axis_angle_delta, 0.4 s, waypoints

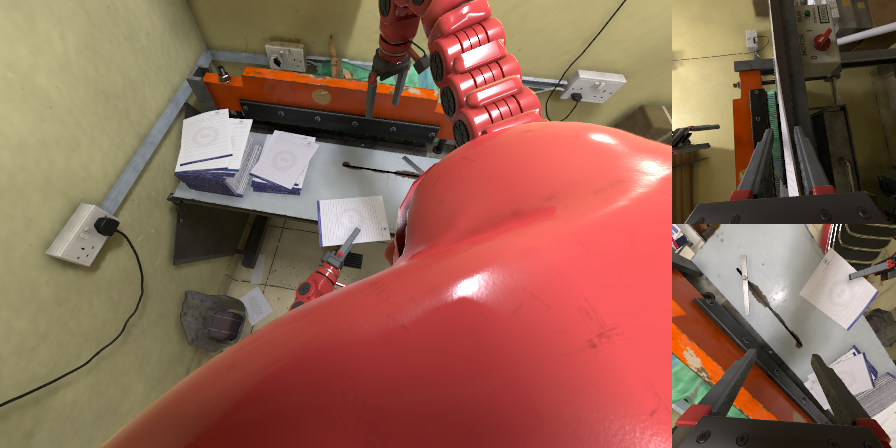R 540 -466 260, 0 0 -100, 0 100 0, 80. L 359 -267 2, 37 -93 -7, -3 7 -100, 29. Camera 134 -37 733, 36 -24 -90, -56 -83 0

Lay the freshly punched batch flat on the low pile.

right position: 0.0 0.0 0.0; rotation: -0.39 -0.81 -0.44 0.1
left position: 0.0 -0.1 0.0; gripper: 0.0
